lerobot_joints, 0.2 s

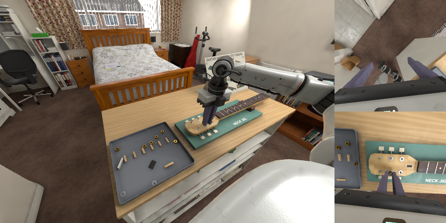R joints 85 83 -79 111 -89 96 38, 381 -424 83, 1 -1 -100, -17 -99 0, 15. L joints 121 59 -103 99 -72 101 -92, 439 322 202, 0 0 -100, 74 -68 0, 128. Torso joints 367. Base. Camera 142 -46 468, 66 -42 -62, -54 -84 0
{"right_j1.pos": 84.8, "right_j2.pos": 83.0, "right_j3.pos": -78.7, "right_j4.pos": 111.2, "right_j5.pos": -88.8, "right_j6.pos": 95.8, "right_j7.pos": 38.0, "right_grip.pos": 12, "left_j1.pos": 120.7, "left_j2.pos": 58.9, "left_j3.pos": -102.9, "left_j4.pos": 99.2, "left_j5.pos": -72.1, "left_j6.pos": 101.1, "left_j7.pos": -92.3, "left_grip.pos": 100, "t1.pos": 366.9, "forward.pos": 0.0, "left.pos": 0.0, "turn_left.pos": 0.0}

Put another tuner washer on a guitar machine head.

{"right_j1.pos": 83.7, "right_j2.pos": 83.1, "right_j3.pos": -79.3, "right_j4.pos": 111.2, "right_j5.pos": -89.3, "right_j6.pos": 94.3, "right_j7.pos": 37.9, "right_grip.pos": 10, "left_j1.pos": 120.7, "left_j2.pos": 58.9, "left_j3.pos": -102.9, "left_j4.pos": 99.2, "left_j5.pos": -72.1, "left_j6.pos": 101.1, "left_j7.pos": -92.3, "left_grip.pos": 100, "t1.pos": 366.9, "forward.pos": 0.0, "left.pos": 0.0, "turn_left.pos": 0.0}
